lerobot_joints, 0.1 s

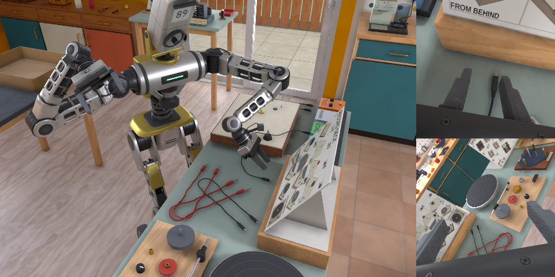R joints 18 75 57 143 -86 102 69, 299 -331 432, 90 5 -43, -15 -89 -43, 110. L joints 87 35 -113 116 -142 94 125, 470 197 67, 58 41 -71, 57 -82 0, 39. Torso joints 392. Base. Camera 1273 -551 948, -70 42 -58, 52 85 -1
{"right_j1.pos": 18.1, "right_j2.pos": 75.3, "right_j3.pos": 56.9, "right_j4.pos": 143.4, "right_j5.pos": -86.2, "right_j6.pos": 101.7, "right_j7.pos": 69.3, "right_grip.pos": 100, "left_j1.pos": 86.7, "left_j2.pos": 34.8, "left_j3.pos": -113.1, "left_j4.pos": 115.9, "left_j5.pos": -142.0, "left_j6.pos": 93.9, "left_j7.pos": 125.1, "left_grip.pos": 36, "t1.pos": 392.1, "forward.pos": 0.0, "left.pos": 0.0, "turn_left.pos": 0.0}

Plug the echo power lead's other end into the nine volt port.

{"right_j1.pos": 18.1, "right_j2.pos": 75.3, "right_j3.pos": 56.9, "right_j4.pos": 143.4, "right_j5.pos": -86.1, "right_j6.pos": 101.7, "right_j7.pos": 69.2, "right_grip.pos": 100, "left_j1.pos": 84.7, "left_j2.pos": 31.0, "left_j3.pos": -112.7, "left_j4.pos": 110.5, "left_j5.pos": -142.4, "left_j6.pos": 92.5, "left_j7.pos": 124.9, "left_grip.pos": 36, "t1.pos": 392.1, "forward.pos": 0.0, "left.pos": 0.0, "turn_left.pos": 0.0}
